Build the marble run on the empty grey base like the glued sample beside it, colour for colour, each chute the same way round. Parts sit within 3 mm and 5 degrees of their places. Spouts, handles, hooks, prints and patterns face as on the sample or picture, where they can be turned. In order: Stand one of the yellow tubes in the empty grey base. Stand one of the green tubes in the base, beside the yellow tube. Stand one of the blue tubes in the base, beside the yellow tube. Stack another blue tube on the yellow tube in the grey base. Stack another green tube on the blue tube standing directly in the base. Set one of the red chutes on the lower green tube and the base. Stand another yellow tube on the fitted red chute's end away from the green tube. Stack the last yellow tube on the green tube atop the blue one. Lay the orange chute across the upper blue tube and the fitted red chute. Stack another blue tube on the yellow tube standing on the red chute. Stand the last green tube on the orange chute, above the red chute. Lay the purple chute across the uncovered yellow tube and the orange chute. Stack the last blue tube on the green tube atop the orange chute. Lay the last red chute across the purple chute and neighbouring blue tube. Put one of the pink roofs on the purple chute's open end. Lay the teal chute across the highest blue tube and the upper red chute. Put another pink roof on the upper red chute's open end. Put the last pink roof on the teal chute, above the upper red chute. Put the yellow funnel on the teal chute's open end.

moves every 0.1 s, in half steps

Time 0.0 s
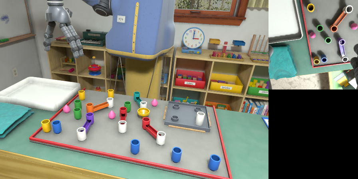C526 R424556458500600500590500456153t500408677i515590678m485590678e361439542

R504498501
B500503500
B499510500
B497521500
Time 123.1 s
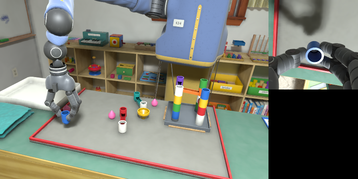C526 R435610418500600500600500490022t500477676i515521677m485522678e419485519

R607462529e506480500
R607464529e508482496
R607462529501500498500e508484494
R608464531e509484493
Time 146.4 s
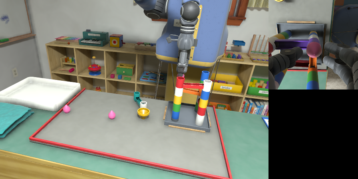C526 R558578465500600501529499596041t500468676i515531678m485531678e464445491

R446460509500524500500e444486557
R421510513500542500500t500500501e427524546
R406546514500554500500e416548541
R404558513500556500500e418554541
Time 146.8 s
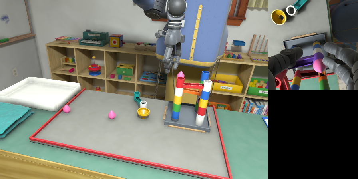C526 R543577467501600501554499584040t500468677i515531678m485531678e450447502

R406556516499556502500
R407554516499558502500
R411558518499558502500
R414566515499556502500e434560545
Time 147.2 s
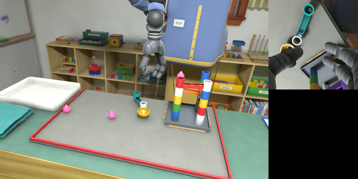C526 R523590470501600500584499555040t500468677i515531678m485531678e434459512

R433576510499550502500e450562527
R459588507499538502500e470568500
R483582505499522502500
R497562501499510502500
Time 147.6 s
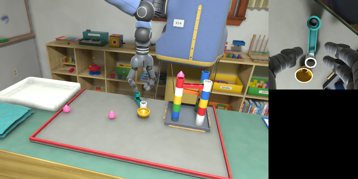C526 R512608472501600500596499529040t500468677i515531678m485531678e427473514

R502534501
R504512501
hold
hold
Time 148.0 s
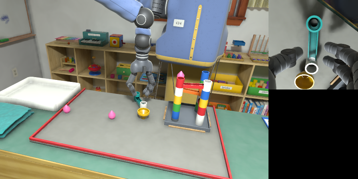C526 R512612472500600500596500528040t500468677i515531678m485531678e426476512

R502500501t500502500m500499500
R502516501t500506500i500495500m500495500
R502534501
R504546501t500506500i500495500m500495500e499538485
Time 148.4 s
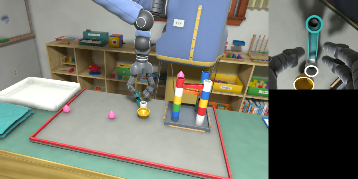C526 R512616472500600500596500528033t500473677i515527678m485527678e426479510

R504548501t500506500i500495500m500495500e496536488
R502536501t500506500i500495500m500495500e496528492
R502520501t500506500i500495500m500495500
R504506501t500500499i500495500m500495500
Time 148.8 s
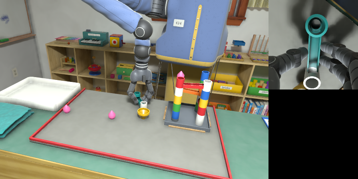C526 R512624472500600500596500528022t500479677i515523678m485523678e427485508

R504502501t500505498i500496499m500496499
Rt500515493i500490496m500490496
Rt500525489i500484493m500484493
R502496501t500526488i500482493m500482493
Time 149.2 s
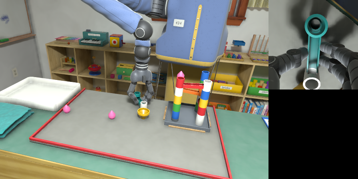C526 R512625472500600500596500528019t500480676i515521677m485521678e427485507

R502480501m500482493
R502458501
R504428501
R506406500500498500500e499434534
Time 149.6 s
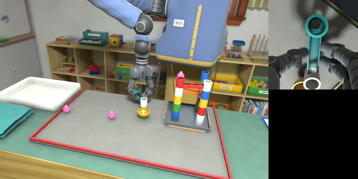C526 R512617472500600500596500528018t500481676i515521677m485521678e426480510

R509392499500494500500e506424536
R514390496502486501500e506422536
R517398495502466501500e510432531
R519410494502446501500e512440525
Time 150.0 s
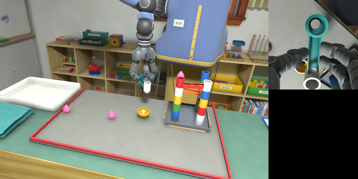C526 R514595471500600500592500540018t500481676i515521677m485521678e429463517

R522420493502436501500e515448518
R527426488500434500500e519450513
R536432487500434500500e524454504
R545438486502436501500e530458493
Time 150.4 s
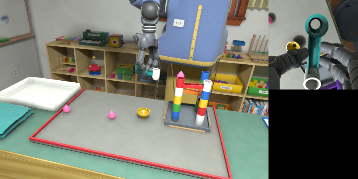C526 R520579469500600500563500578018t500481676i515521677m485521678e434451519

R555450483502436501500e539464480
R563458477503434499500e545468469
R568468475503434499500e549472462
R570474476500434500500e552476459
